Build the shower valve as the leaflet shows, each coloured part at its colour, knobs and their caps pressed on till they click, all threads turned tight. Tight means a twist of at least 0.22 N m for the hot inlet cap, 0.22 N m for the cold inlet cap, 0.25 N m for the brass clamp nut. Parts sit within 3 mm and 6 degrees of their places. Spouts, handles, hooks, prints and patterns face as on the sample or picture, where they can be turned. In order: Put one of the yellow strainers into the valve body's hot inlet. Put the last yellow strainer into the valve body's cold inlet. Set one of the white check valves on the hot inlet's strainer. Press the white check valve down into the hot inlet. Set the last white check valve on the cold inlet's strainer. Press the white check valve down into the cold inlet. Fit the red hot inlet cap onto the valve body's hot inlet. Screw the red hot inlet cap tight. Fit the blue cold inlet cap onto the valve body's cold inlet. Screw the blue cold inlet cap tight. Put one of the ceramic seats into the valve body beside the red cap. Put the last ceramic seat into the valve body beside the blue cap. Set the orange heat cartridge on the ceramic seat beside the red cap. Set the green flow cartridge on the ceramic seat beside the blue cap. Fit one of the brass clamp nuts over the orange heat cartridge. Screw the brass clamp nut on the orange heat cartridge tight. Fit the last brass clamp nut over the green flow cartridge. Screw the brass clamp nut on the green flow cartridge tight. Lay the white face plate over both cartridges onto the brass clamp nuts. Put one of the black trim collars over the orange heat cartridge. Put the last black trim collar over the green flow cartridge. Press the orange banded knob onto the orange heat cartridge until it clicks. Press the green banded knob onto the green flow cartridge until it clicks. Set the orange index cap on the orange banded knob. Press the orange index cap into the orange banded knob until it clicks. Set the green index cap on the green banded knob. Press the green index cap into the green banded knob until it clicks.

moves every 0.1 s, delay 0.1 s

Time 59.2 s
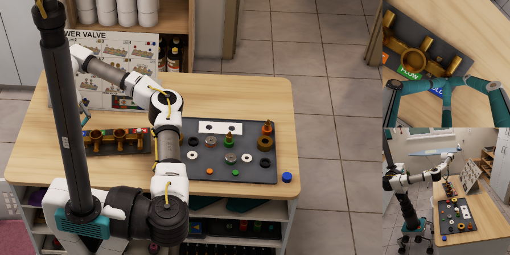C548 R401862568500600500401500486000t500494697i506505698m502500695e483799533

Rt500526487i463478477m530482481
R501497500501494500500t500521490i470482483m523486486
R503493500501486500500t500501497i492495494m500499497
R512489498500470500500t500481502i514507500m478512504
R524488495500452500500t500478503i520511502m473516505
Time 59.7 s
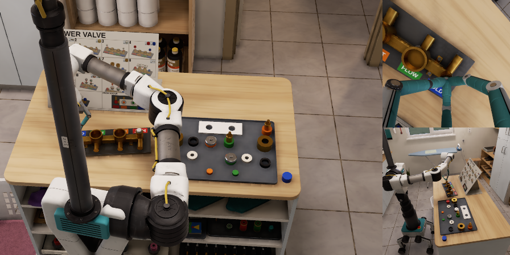C548 R402861568500600500402500481000t500492697i506504698m501499695e483798533

R538490492500438500500t500482503
R550493490500431500500i509505501
R557496489500429500500
R560498488500428499500
R560500488500428499500
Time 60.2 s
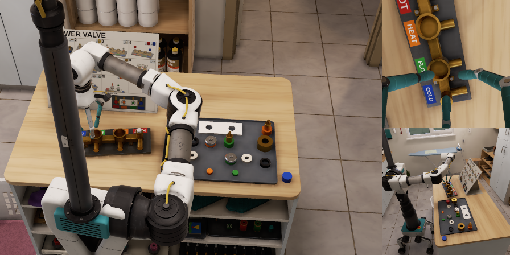C548 R417858566500600500447500415047t500470700i526515699m474515700e499797533

R560501488500428499500
R559502489499428500500
R559503489499428500500
R559504489500428500500
R559505488500428499500
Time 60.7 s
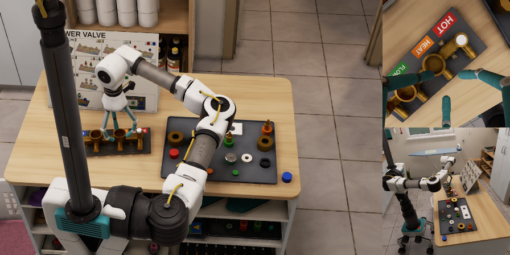C548 R443859562499600500545500411047t500470700i526515699m474515700e523798526

R559506488500428499500
R559507489500428499500
R558509489500429500500
R558510489500429500500
R554512489500428499500
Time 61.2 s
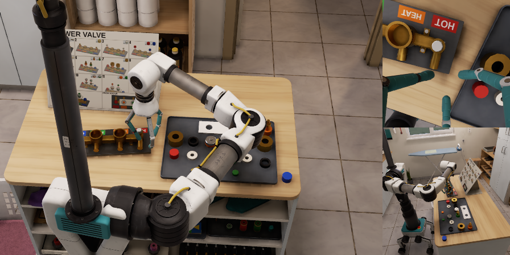C548 R468862559500600500600500492047t500470700i526515699m474515700e544801515

R548513491500428499500
R536515493500430499500
R523515495500433499500
R511512497500449499500
R503506499500470499500
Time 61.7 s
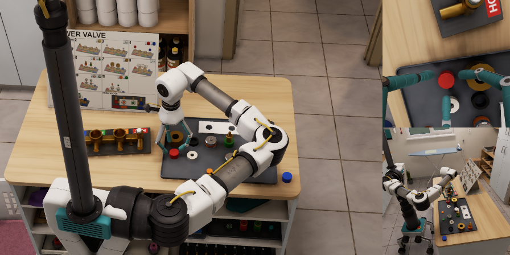C548 R487868556500600500560500580047t500470700i526515699m474515700e558804503

hold
R498499500500497500500
hold
hold
R499507499
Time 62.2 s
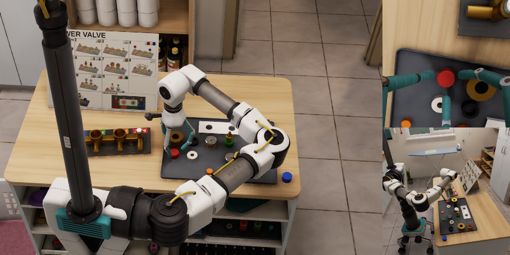C548 R488869556500600500537500593047t500470700i526515699m474515700e558805502

R499514499
R499517499
R499514500
hold
R498503499
